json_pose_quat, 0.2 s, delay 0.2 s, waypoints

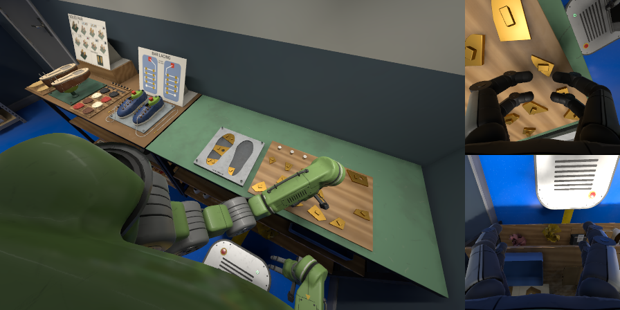R 189 -189 686, 0 0 -100, 0 100 0, 126, tips 18 -74 147, 18 74 147, -18 74 147, -18 -74 147. L 442 -105 869, 3 4 -100, -82 58 0, 27, tips 18 21 131, 18 -22 130, -18 -21 130, -18 21 130. Base. Head 27 54. Camera 96 32 1537, 52 27 -81, 46 -89 0
{"right": {"position": [0.189, -0.189, 0.686], "rotation": [0.001, 0.000, -1.000, -0.001], "gripper": 0.126, "thumb": [0.018, -0.074, 0.147], "index": [0.018, 0.074, 0.147], "middle": [-0.018, 0.074, 0.147], "ring": [-0.018, -0.074, 0.147]}, "left": {"position": [0.442, -0.105, 0.869], "rotation": [0.021, -0.461, 0.887, 0.011], "gripper": 0.027, "thumb": [0.018, 0.021, 0.131], "index": [0.018, -0.022, 0.130], "middle": [-0.018, -0.021, 0.130], "ring": [-0.018, 0.021, 0.130]}, "base": [0.000, 0.000, 0.000], "head": [0.473, 0.951]}

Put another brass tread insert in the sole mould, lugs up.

{"right": {"position": [0.189, -0.188, 0.686]}, "left": {"position": [0.442, -0.104, 0.846], "rotation": [0.023, -0.463, 0.886, 0.014], "gripper": 0.023, "thumb": [0.018, 0.018, 0.131], "index": [0.018, -0.019, 0.130], "middle": [-0.018, -0.019, 0.130], "ring": [-0.018, 0.019, 0.130]}, "head": [0.468, 0.951]}
